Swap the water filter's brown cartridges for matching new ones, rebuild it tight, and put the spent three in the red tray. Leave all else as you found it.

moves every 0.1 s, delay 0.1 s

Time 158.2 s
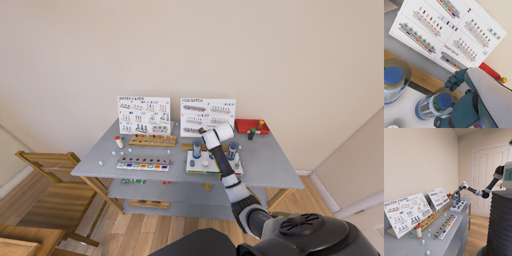C540 R537643384499600500535500594061t515509625i524585626m507585626r490540566l478539559e542629291 E478540

R499499499499556499500
R499499499499557499500
R498498499499557499500
R498498498499554499500
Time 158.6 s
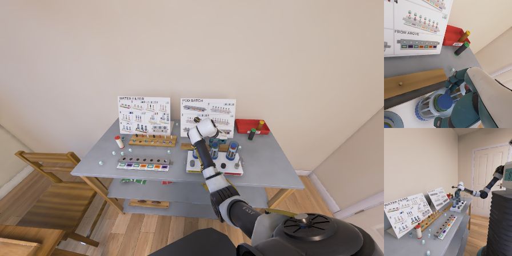C540 R537644384499600500591501543061t515509625i524585626m507585626r490540566l478539559e528621301 E478540

R499497498499535499500
R500498498499515499500
R500498498500503500500
hold
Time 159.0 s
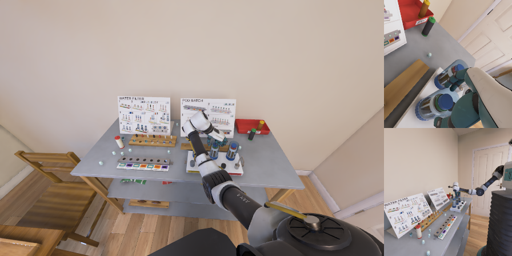C540 R537644384500600499600500503061t515509625i524585626m507585626r490540566l478539559e525615306 E478540

hold
Rt500504500i500496500m500494500
R498499499500499500500
Rt500504500i500496500m500494500
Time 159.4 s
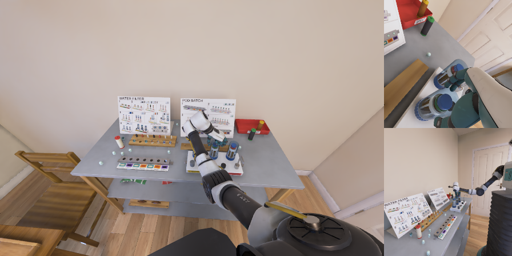C540 R537643384500600500600500503057t515511625i524583626m507582626r490540566l478539559e525615307 E478540

R499498498500495500500t500504500i500495500
R499498498500478500500t500499500i500495500m500499500
R499498498500458500500t500505500i500498500m500496499
R499498498500446500500t501520497i499492499m499489497r500500498l501501498
